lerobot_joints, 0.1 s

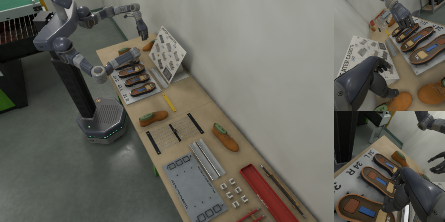R joints 27 83 -87 73 118 -82 -78, 461 -45 966, 0 0 -100, -52 85 -1, 32, tips 16 15 107, 16 79 108, 7 44 74, -10 40 66, -21 39 59. L joints 65 79 -71 86 101 -79 -39, 501 277 1033, -1 0 -100, -53 85 0, 68, tips 15 -5 125, 21 -88 125, 4 -88 125, -13 -89 122, -27 -88 109. Torso joints 586. Base. Camera 879 -1374 2129, -7 61 -79, 100 8 -2
{"right_j1.pos": 27.1, "right_j2.pos": 83.3, "right_j3.pos": -87.5, "right_j4.pos": 73.5, "right_j5.pos": 118.5, "right_j6.pos": -81.5, "right_j7.pos": -77.8, "right_grip.pos": 33, "right_thumb_x.pos": 15.8, "right_thumb_y.pos": 14.8, "right_thumb_z.pos": 107.3, "right_index_x.pos": 15.8, "right_index_y.pos": 79.1, "right_index_z.pos": 107.9, "right_middle_x.pos": 6.5, "right_middle_y.pos": 43.9, "right_middle_z.pos": 73.8, "right_ring_x.pos": -9.7, "right_ring_y.pos": 40.0, "right_ring_z.pos": 66.0, "right_little_x.pos": -21.2, "right_little_y.pos": 39.2, "right_little_z.pos": 59.4, "left_j1.pos": 65.2, "left_j2.pos": 79.3, "left_j3.pos": -70.8, "left_j4.pos": 86.5, "left_j5.pos": 101.0, "left_j6.pos": -79.3, "left_j7.pos": -38.7, "left_grip.pos": 71, "left_thumb_x.pos": 14.8, "left_thumb_y.pos": -5.1, "left_thumb_z.pos": 124.5, "left_index_x.pos": 21.0, "left_index_y.pos": -87.8, "left_index_z.pos": 125.4, "left_middle_x.pos": 4.1, "left_middle_y.pos": -88.2, "left_middle_z.pos": 125.4, "left_ring_x.pos": -12.6, "left_ring_y.pos": -88.7, "left_ring_z.pos": 121.8, "left_little_x.pos": -27.0, "left_little_y.pos": -88.3, "left_little_z.pos": 109.4, "t1.pos": 586.1, "forward.pos": 0.0, "left.pos": 0.0, "turn_left.pos": 0.0}

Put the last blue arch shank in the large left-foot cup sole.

{"right_j1.pos": 27.1, "right_j2.pos": 83.1, "right_j3.pos": -87.6, "right_j4.pos": 73.5, "right_j5.pos": 118.4, "right_j6.pos": -81.4, "right_j7.pos": -77.9, "right_grip.pos": 33, "right_thumb_x.pos": 16.1, "right_thumb_y.pos": 15.5, "right_thumb_z.pos": 107.5, "right_index_x.pos": 15.6, "right_index_y.pos": 78.9, "right_index_z.pos": 108.0, "right_middle_x.pos": 6.5, "right_middle_y.pos": 43.9, "right_middle_z.pos": 73.9, "right_ring_x.pos": -9.7, "right_ring_y.pos": 40.0, "right_ring_z.pos": 65.9, "right_little_x.pos": -20.9, "right_little_y.pos": 39.2, "right_little_z.pos": 59.4, "left_j1.pos": 61.6, "left_j2.pos": 82.3, "left_j3.pos": -68.3, "left_j4.pos": 71.7, "left_j5.pos": 103.4, "left_j6.pos": -83.7, "left_j7.pos": -48.6, "left_grip.pos": 70, "left_thumb_x.pos": 14.8, "left_thumb_y.pos": -5.7, "left_thumb_z.pos": 124.5, "left_index_x.pos": 21.0, "left_index_y.pos": -88.1, "left_index_z.pos": 125.4, "left_middle_x.pos": 4.1, "left_middle_y.pos": -88.4, "left_middle_z.pos": 125.4, "left_ring_x.pos": -12.7, "left_ring_y.pos": -88.3, "left_ring_z.pos": 121.7, "left_little_x.pos": -27.7, "left_little_y.pos": -90.9, "left_little_z.pos": 108.5, "t1.pos": 588.0, "forward.pos": 0.1, "left.pos": -0.1, "turn_left.pos": 0.0}
